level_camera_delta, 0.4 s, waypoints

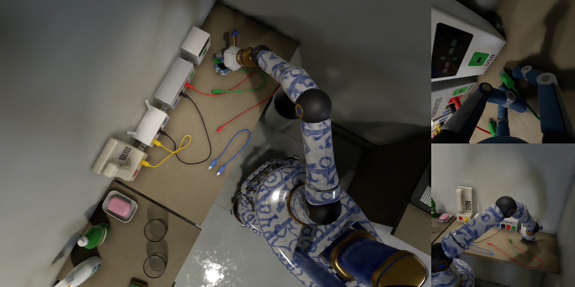R -4 1339 488, -61 75 23, 71 66 -26, 38, tips 0 29 102, 23 13 146, -22 11 147. Base. Camera 1360, -1 99 11, 100 1 0

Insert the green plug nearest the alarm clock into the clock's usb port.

R500502500500500500490t500500501i493499501m506498500 B500500500
